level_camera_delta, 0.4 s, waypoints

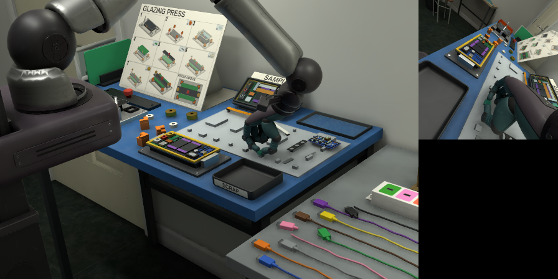R 74 610 1214, -1 100 -3, -70 1 71, 1, tips 18 34 106, 19 58 108, 7 43 70, -10 41 62, -21 39 56. Base. Camera 617, -3 42 91, 100 8 0

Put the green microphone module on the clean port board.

R475477501499500500499t500506497i501495497m500500495r500500496l500501497 B500500500
